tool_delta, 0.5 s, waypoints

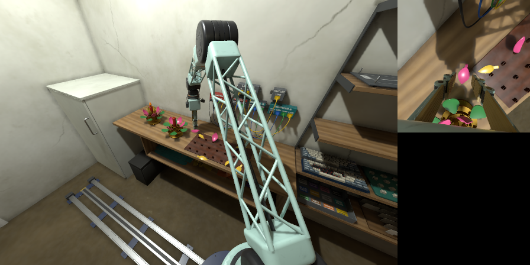R -32 611 929, 3 100 0, 16 0 -99, 52. Base. Head -20 37. Camera 682, 0 60 80, 100 0 0

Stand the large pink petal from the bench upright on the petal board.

R494499512500497515500 B500500500
